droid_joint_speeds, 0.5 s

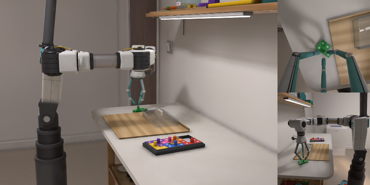R joints 98 2 -89 79 -90 91 22, 494 168 55, 0 0 -100, -58 -82 0, 26, tips 0 -19 199, 17 10 199, -16 9 199. Torso joints 252. Camera 201 -1790 506, 15 97 -19, 99 -15 -1

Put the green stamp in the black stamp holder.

[-0.06, 0.00, -0.04, 0.00, -0.05, -0.06, 0.00, 0.90, 0.000, 0.001, 0.000, 0.000, -0.001, 0.000, 0.003, 0.000, 0.000, 0.000]
